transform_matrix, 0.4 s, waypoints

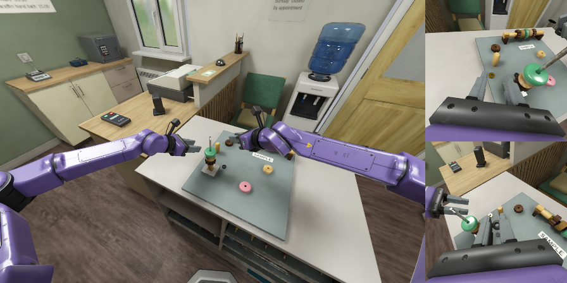R 569 -56 223, 64 51 -58, 62 -79 0, 19. L 588 114 146, 54 -62 -57, -75 -66 0, 39. Base. Camera 133 6 603, 73 5 -68, 6 -100 0
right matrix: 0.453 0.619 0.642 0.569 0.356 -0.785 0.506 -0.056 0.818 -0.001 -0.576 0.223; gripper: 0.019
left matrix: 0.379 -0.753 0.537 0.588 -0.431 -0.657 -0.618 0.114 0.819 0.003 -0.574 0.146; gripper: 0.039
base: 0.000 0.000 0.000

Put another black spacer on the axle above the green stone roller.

right matrix: 0.401 0.720 0.566 0.545 0.415 -0.694 0.589 0.036 0.817 -0.002 -0.577 0.271; gripper: 0.000
left matrix: 0.291 -0.859 0.421 0.637 -0.493 -0.512 -0.703 0.073 0.820 -0.003 -0.572 0.067
